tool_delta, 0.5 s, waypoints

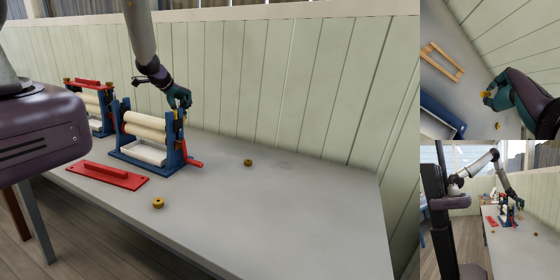R -99 260 823, 31 94 -12, 39 -1 92, 5, tips 15 32 124, 16 60 126, 7 45 62, -10 42 56, -22 41 51. Base. Camera 397, 1 40 92, 100 -2 0

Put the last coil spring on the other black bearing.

R543468441483501454495t502511496i502488496m500500500r499501499l500500500 B500500500
